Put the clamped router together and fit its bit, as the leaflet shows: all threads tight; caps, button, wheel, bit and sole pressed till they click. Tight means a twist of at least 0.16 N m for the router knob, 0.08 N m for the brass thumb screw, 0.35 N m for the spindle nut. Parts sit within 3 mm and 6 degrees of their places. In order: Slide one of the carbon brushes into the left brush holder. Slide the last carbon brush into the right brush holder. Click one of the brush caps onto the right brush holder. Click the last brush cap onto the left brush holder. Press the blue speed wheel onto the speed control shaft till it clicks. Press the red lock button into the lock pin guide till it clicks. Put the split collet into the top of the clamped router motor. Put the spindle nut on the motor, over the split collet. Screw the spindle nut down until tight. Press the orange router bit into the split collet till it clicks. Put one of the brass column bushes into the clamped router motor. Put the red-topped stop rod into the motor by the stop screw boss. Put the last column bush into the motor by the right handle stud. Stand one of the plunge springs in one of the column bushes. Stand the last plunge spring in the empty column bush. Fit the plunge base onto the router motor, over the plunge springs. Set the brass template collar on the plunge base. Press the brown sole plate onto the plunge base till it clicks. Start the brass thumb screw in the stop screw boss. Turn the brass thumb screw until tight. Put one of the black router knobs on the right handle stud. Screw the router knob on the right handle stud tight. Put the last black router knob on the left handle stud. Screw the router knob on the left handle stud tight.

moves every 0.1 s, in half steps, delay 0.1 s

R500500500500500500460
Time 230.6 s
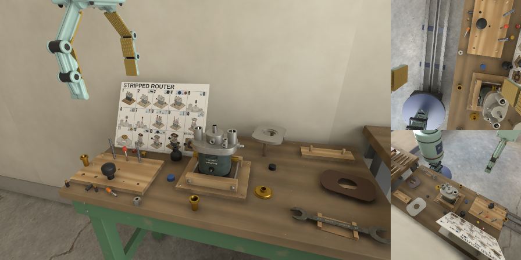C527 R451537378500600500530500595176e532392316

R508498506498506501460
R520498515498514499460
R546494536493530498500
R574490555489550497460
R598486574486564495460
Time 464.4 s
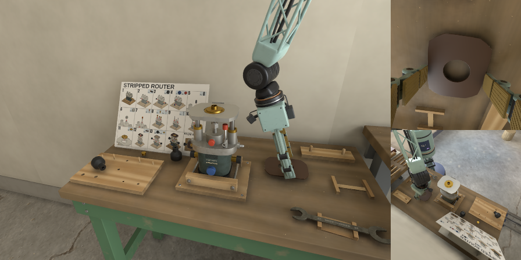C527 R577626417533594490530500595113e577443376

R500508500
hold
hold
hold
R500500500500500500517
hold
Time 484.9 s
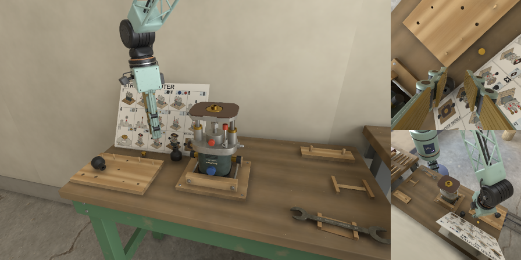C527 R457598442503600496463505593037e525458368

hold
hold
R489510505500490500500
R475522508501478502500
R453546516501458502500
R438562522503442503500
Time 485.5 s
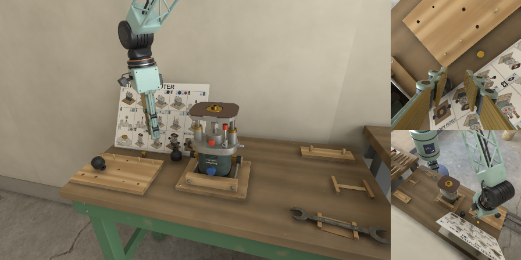C527 R452602444503600497448504585037e522465370

R432568526503438505500
R438560524504442507500
R453540518506458507500
R470528510505474505500
R486510504
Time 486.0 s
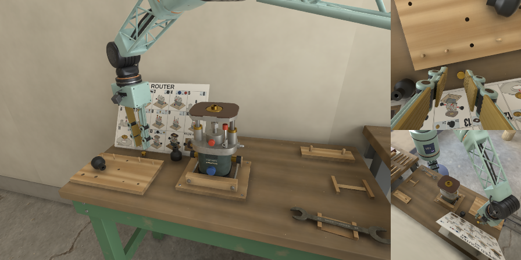C527 R439615449502600499417502556037e514486372

hold
hold
R501498502501500502500
hold
hold
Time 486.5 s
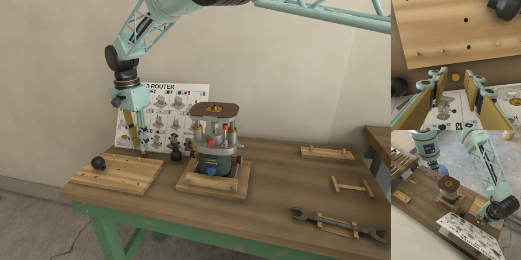C527 R438615450500600500416500554037e514485372

R502510506
R505520513
R508534514
R507538511
R503534505
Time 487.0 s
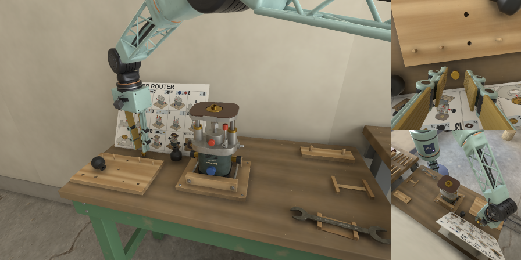C527 R440621452500600500416501554037e515491374

R501522502502500501474
hold
R500502500500500500500
hold
hold
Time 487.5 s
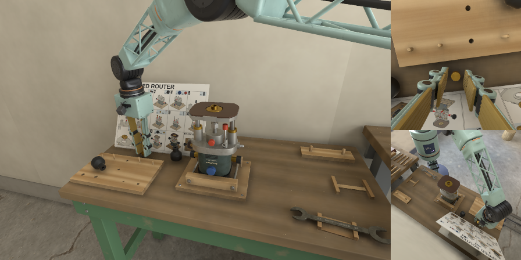C527 R440624452500600500416500554018e515492374

hold
hold
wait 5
R501490498
R501480498
R500468500
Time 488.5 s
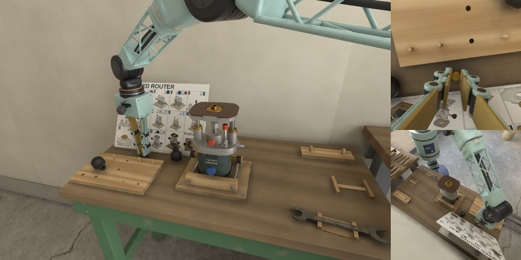C527 R440622452500600500416500554017e515490374

R499466498499498498500
R507464486500492494500
R514462467501484487500
R527462435504468474500
R540466407505452464500
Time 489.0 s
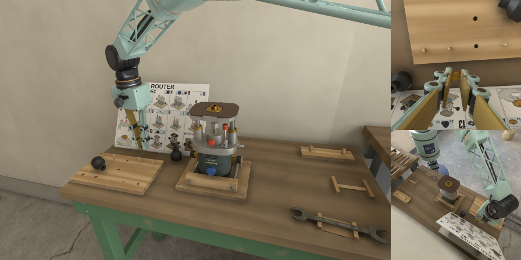C527 R443613445507600502410506543017e513480368

R547474393507442457500
R551476394507440455500
R553480402504438453500
R556480411503438454500
R558482419503438456500
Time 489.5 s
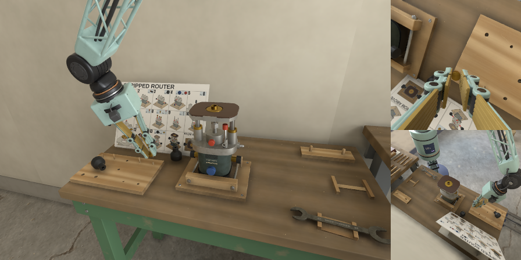C527 R456607419535591521408537491017e504460346

R561482424501438456500
R560480429499438455500
R561480431498440451500
R560480435499444447500
R559482439500446442500
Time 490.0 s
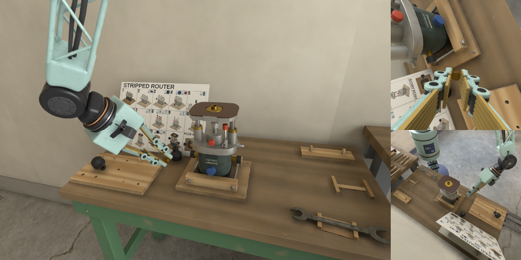C527 R474602399549572548453569445017e498449326

R556484444501450440500
R555484449502452437500
R554484453504456435500
R553484457506458434500
R554486461507460432500
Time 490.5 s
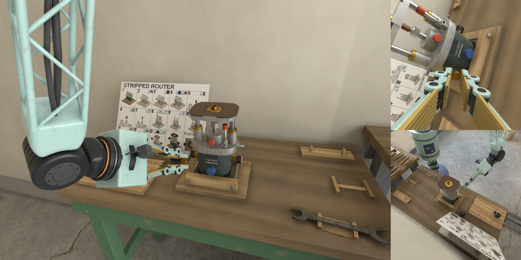C527 R488597386554542573520578440017e488453310

R553484466509460432500
R553486472509462432500
R556484475509464432500
R560486483505466433500
R564486492503468433500
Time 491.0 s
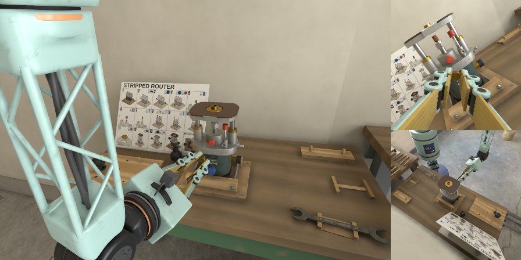C527 R501594380541511590574554460017e479466300

R565488510501474442500
R558490526499482455500
R543494532500494475500
R526498528
R508500516501504498500
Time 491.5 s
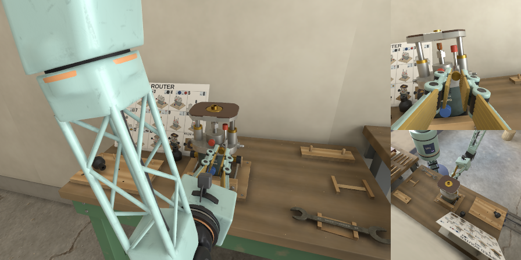C527 R514591385529500596592526472017e479473308

hold
hold
hold
R502500506
R503500510501500502500
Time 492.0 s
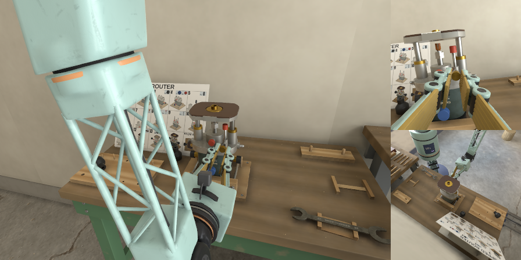C527 R514591387530500595592525471017e479474309

R503500512
R503500510
R505500511
R505500511
R502500508500498500500
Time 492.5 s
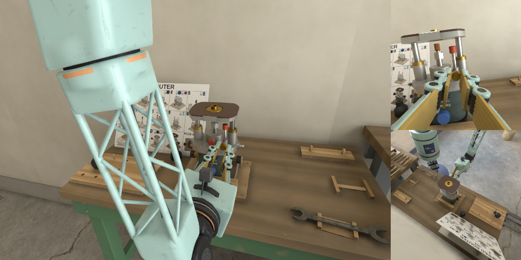C527 R515591389530500595592526471017e480473312

R501500504
hold
hold
R501500502
R501500504
R502500506
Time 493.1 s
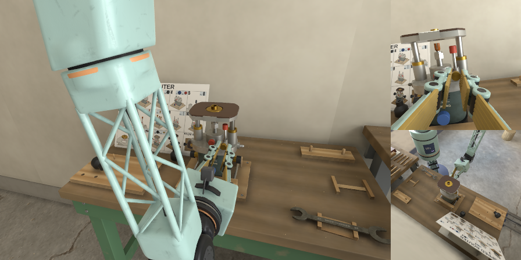C527 R515592390529500596592526472017e480474313

R503498505
hold
hold
R501498504510500532500
R501498504521500565500
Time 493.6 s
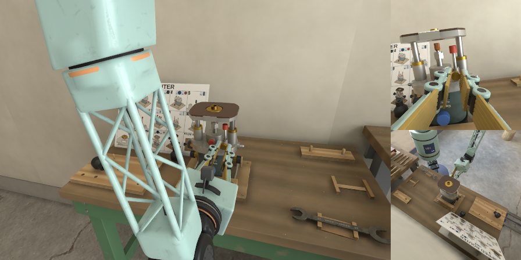C527 R515592390529500596587541473017e480473313

R501498504526500578500
R501498504526500578500
R503498503525500580500
R503498503525500580500
R503498503525500580500
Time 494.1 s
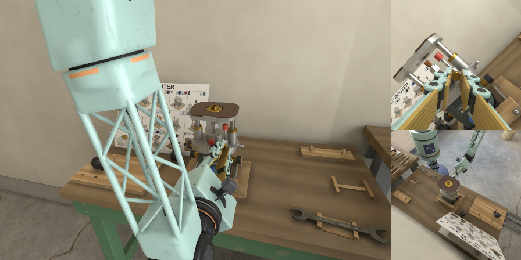C527 R515591390529500596536593489017e480474313

R503498503525502580500
R503498503525502580500
R502498501525502580500
R502498501525500580500
R502498501524500578500
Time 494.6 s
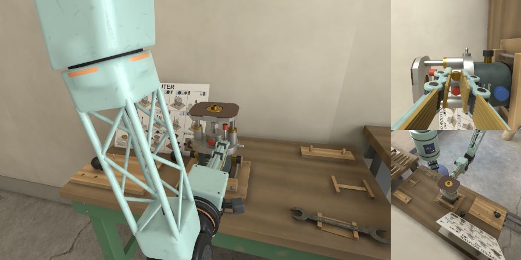C527 R515591390530500596471595509017e480474313

R503500503524500578500
R502500501525500580500
R502500501525500580500
R502500501525502580500
R502500501525502580500
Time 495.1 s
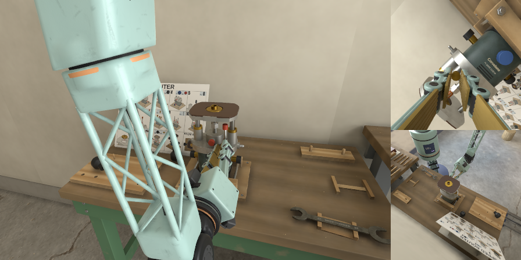C527 R515591390530500595416548526017e480474313

R502500501525500580500
R502500501524500578500
R502500501524500578500
R502500501525500580500
R502500501525500580500
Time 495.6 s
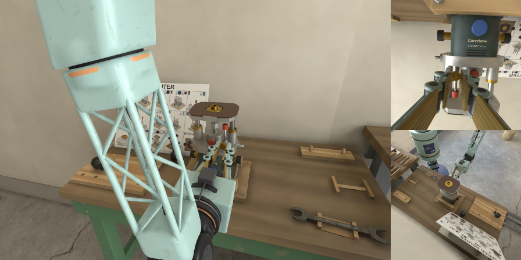C527 R515591390530500595408475529017e480474313

R502500501525500580500
R502500501525500580500
R502500501525500580500
R502500501525500580500
R501500502525500580500
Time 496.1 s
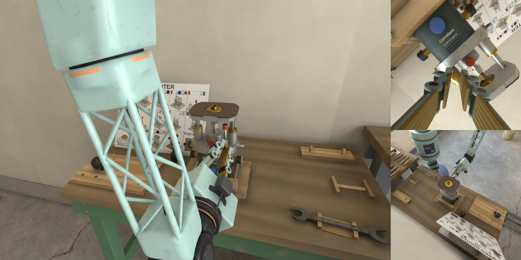C527 R516591390530500596450415515017e480474313

R501500502524500578500
R501500502524500578500
R501500502525500580500
R501500502525500580500
R501500502525500580500
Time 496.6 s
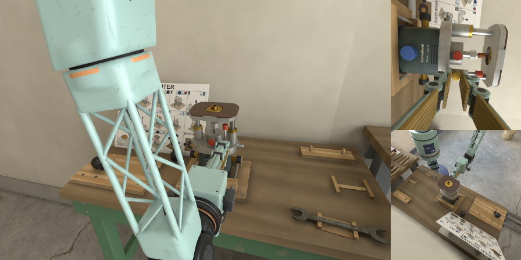C527 R516591390530500595520402494017e480474313

R501500502525500580500
R501500502525500580500
R501500502524500578500
R501500502525500580500
R501500502520498571500
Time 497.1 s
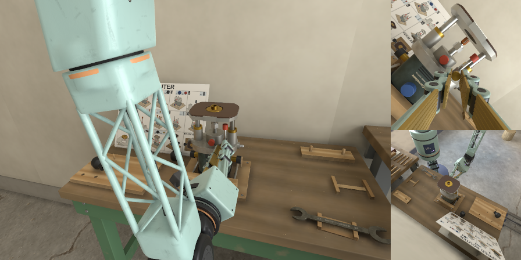C527 R516592390530500595583450474017e480474313

R501500502513498542500
hold
hold
R500498500500500500510
R499498498500502500509
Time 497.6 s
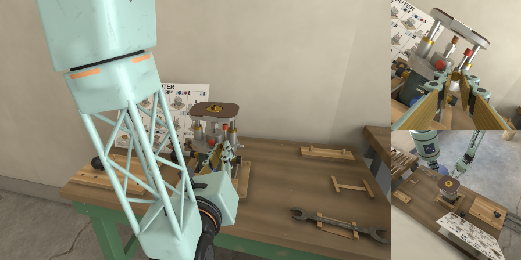C527 R516592390529500596588461473017e480474314

hold
R499498498498500494500
R500500500490500468500
R500500500480500439500
R500500500476500424500
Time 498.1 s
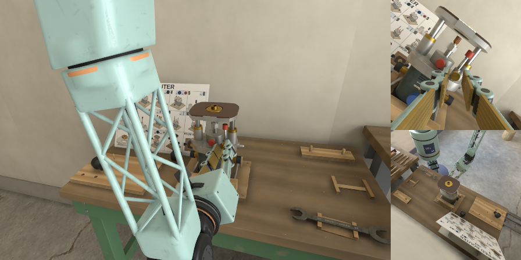C527 R516591390530500595576440476027e480473313

R500500500476500422500
R500502500476500422500
R500500500476500422500
R500500500476500422500
R500500500476500422500
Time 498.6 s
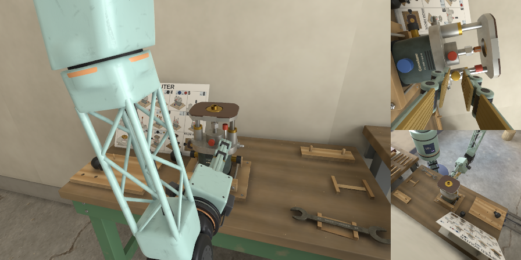C527 R516591390530500595516401495026e480474313

R498500501476500422500
R500500500476500422500
R500500500476500422500
R500500500476500422500
R500500500476500422500
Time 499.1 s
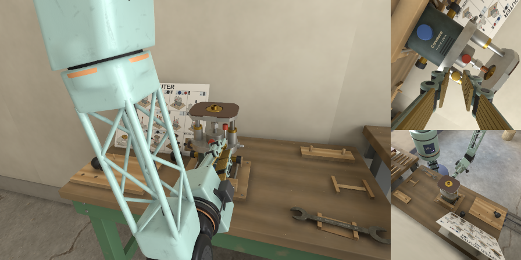C527 R515591390530500595446417517026e480474313

R500500500476500422500
R500500500476500422500
R500500500476500424500
R500500500474500422500
R500500500474500422500
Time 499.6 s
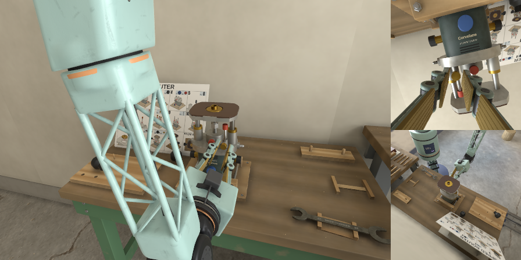C527 R515591390530500595407479530027e480474313

R500500500476500422500
R500500500476498422500
R500500500476500422500
R500500500476500422500
R498502501476500422500
